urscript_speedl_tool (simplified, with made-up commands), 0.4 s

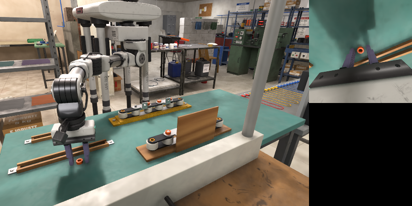R -227 385 471, 0 100 0, -97 0 -26, 34. Base. Camera 399, 1 38 92, 100 -2 0

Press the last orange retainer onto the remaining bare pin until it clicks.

speedl(in_tool([0.000, 0.000, -0.001, 0.02, 0.00, 0.00]), a=5)
rq_move(253)
set_base([0.000, 0.000, 0.000])
